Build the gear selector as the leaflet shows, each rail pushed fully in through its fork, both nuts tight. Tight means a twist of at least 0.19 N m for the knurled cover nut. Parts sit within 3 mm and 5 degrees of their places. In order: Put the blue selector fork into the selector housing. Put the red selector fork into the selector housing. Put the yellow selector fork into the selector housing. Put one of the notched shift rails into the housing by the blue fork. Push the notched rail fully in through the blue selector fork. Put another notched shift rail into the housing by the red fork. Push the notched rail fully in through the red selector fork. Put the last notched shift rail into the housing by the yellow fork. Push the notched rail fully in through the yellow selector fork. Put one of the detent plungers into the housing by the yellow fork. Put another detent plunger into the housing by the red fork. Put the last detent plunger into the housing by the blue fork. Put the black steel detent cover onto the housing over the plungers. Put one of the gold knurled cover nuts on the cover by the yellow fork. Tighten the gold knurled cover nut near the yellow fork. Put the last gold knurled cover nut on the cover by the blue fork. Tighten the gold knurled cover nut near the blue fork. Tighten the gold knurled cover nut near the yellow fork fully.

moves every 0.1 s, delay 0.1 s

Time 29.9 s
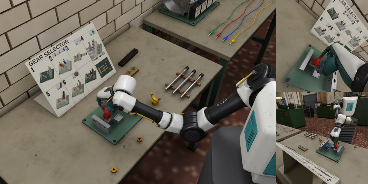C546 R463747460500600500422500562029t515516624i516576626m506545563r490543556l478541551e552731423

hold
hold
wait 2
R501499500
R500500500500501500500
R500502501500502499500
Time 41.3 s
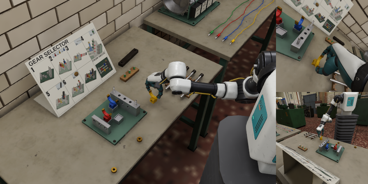C546 R515749490499600500428500569033t515513624i514578625m506544566r490540559l479540554e608723461

R468453477500498500500
R467458476500498500500m500501498r500501499l500501498
R464464475500497500500
R462479473
R459496471501498500500r499501499
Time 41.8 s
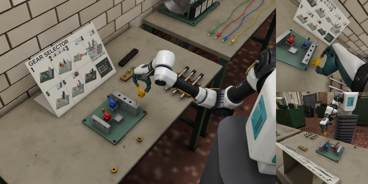C546 R498729478500600499425500566033t515513624i514578625m506545563r490541557l478541551e578726443

R460515471501497500500
R464529473
R470534478500498500500
R475532481
R483524487500499501500
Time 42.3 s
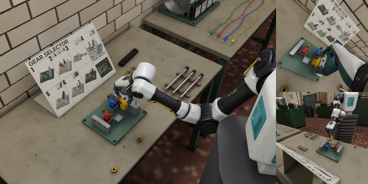C546 R480740465501600500422501563033t515513624i514578625m506545563r490542556l478542551e567724426

R490515491
R496506496
R499501497
hold
hold
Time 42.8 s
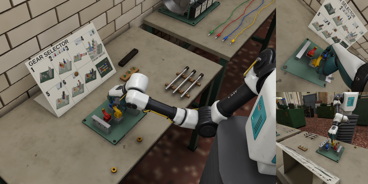C546 R475746462500600500422500562033t515513624i514578625m506545563r490542556l478542551e567724424

hold
hold
hold
Rt500523496r500501500
R502498499
hold
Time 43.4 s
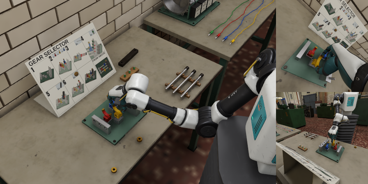C546 R475746462500600500422500562033t514513624i514578625m506545563r490543556l478542551e567724424

hold
hold
hold
R500500499
R500502499499500500500
R501504499499501500500
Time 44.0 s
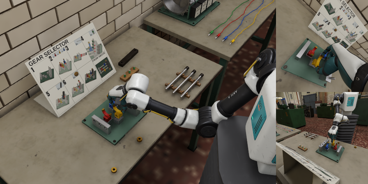C546 R476747462500600500422500562033t514514624i514578625m506545563r490543556l478542551e567724424

R501505499
R501505499
R500504498
R501502498
hold
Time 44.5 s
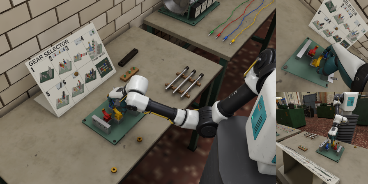C546 R475750462500600499422501563033t514513624i514578625m506545563r490543556l478542551e567724424

hold
hold
R501499500
R501498499
R501495499
R501493499
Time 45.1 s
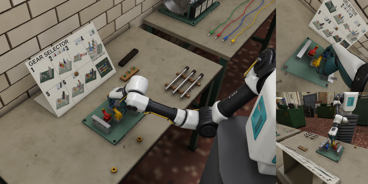C546 R475749462500600499422501563033t514513624i514578625m506545563r490543556l478542551e567724424

R501492499
R501493499
hold
hold
hold
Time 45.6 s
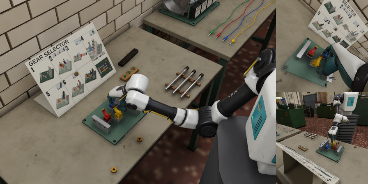C546 R476747462500600499422501563033t514513624i514578625m506545563r490543556l478542551e567724424

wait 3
R500499498
R500501498499500500500
R500503498
R500503499
R501503499500500501500
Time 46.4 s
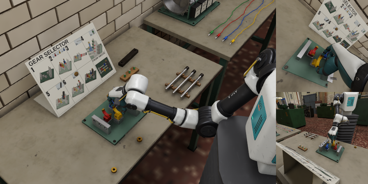C546 R475749462500600498422502563033t514513624i514578625m506545563r490543556l478542551e567724424

R501502499
R501501499
hold
hold
hold
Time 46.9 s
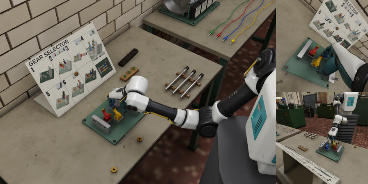C546 R475750462500600498422501563033t514513624i514578625m506545563r490543556l478542551e568724424

R501499499t501512499i502489499
Rt501500500i500499500
Rt500498500i500502500
Rt500496500i500504500
Rt500493500i500508500m500499503r500499502l500499501
Rm500500506r500498504l501498505
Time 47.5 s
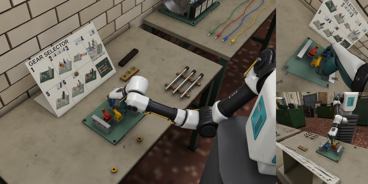C546 R475750462499600498422501563040t514508625i514584625m506544564r490543557l478541551e568724424

Rt501497500m500499507r500499503l500499504
Rt501500500i501501500m500500506r500499506l501498504
R501496499m500500505l500499504
R501494499r500499505l501500504
R502489500m500500502r500500502
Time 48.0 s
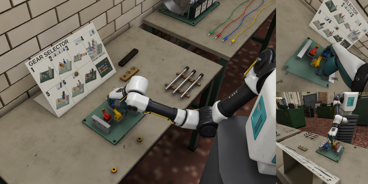C546 R475750462499600498422501563045t515506625i515588625m506544573r490540564l478539558e568724424

R506484502501501500500r500500502
R513482506502502499500l500500501
R524484513502503499500
R534489520501504500500
R541494525500505500500
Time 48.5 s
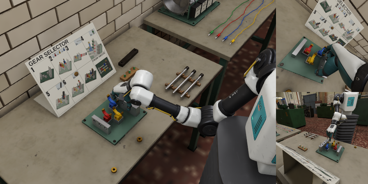C546 R484743467500600500425500566045t515506625i515588625m506544574r490540566l479539560e572726428

R543498526500505500500
R540500524500505500500
R533501519500504499500
R523500513500503499500
R513499507
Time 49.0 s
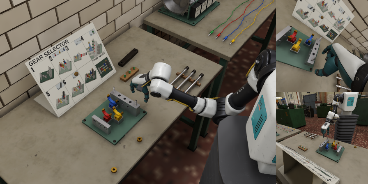C546 R502744479500600500430500572045t515506625i515588625m506544574r490540566l479539560e589729443

R506499502500501500500
hold
hold
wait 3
R499499499
hold
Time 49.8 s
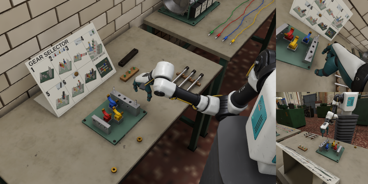C546 R503744480500600500431500572045t515506625i515588625m506544574r490540566l479539560e591729444

hold
hold
Ri500501500m500500501
Rt500496501i502506501m499501512
Rt500489500i505511500m499509532
Rt500485499i506512500m499538547
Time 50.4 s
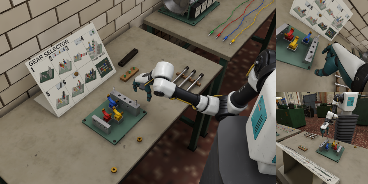C546 R503744480500600500431500572053t515501625i517594626m505544589r490540566l479539560e591729444

Rt500487498i506511498m501559536
Ri504507498m501545516
Ri502503499m501528502
hold
hold
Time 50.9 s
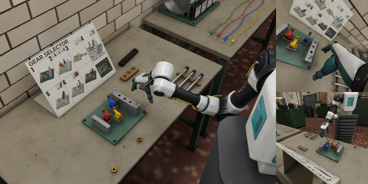C546 R503744480500600500431500572096t515488623i523603625m506605626r490540566l479539560e591729444

B499499501
B497496502
B493492505
B490487508
B487483510
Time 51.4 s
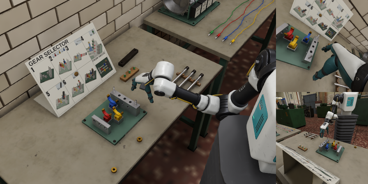C546 R504744481500600500430500571096t515488623i523604625m506606626r490540566l479539560e593729447

B483479512
B480476515
B478472517
B477469519
B475468520
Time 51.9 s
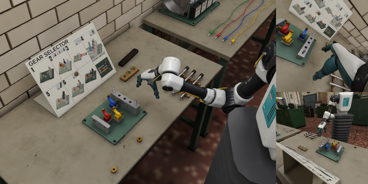C546 R511744488500600500426500567096t515488623i523604625m506606626r490540566l479539560e601729459

B473466521
B472465521
B472464522
B472463522
B472464521
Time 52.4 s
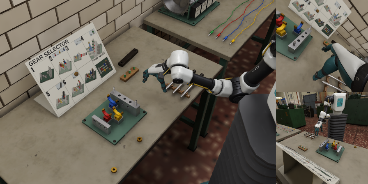C546 R520744497500600500421500561096t515488623i523604625m506606626r490540566l479539560e612729476

B473466521
B475468520
B477470518
B479472516
B481476515
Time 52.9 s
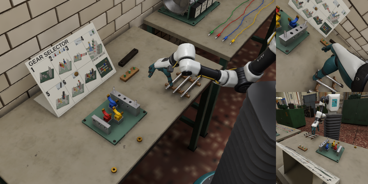C546 R527744507500600500416500555096t515488623i523604625m506606626r490540566l479539560e620729491

B483480513
B487483510
B491487507
B494492505
B497497502
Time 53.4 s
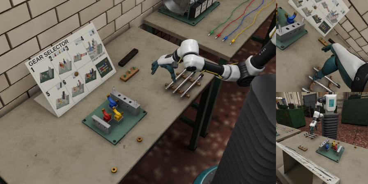C546 R530744512500600499415500552096t515488623i523604625m506606626r490540566l479539560e623729499

hold
hold
R504502504500501500500t500509502i500491501m500491500
R510505511t500511501i500488500m500488499
R519510521500503500500t500514501i500491500m500489500
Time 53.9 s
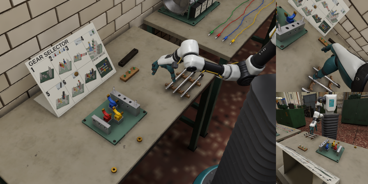C546 R531745513500600500415500553086t515495625i523595627m506598625r490540566l479539560e626729502

R526514527500504500500t500511500i500496498m500488500
R531518532500505500500t500511500i501492499m500488500
R533519534500505500500t500511500i500490500m500488500
R531518533501504500500t500511500i500488500m500488500
R528516530501504500500t500510500i500488500m500488500
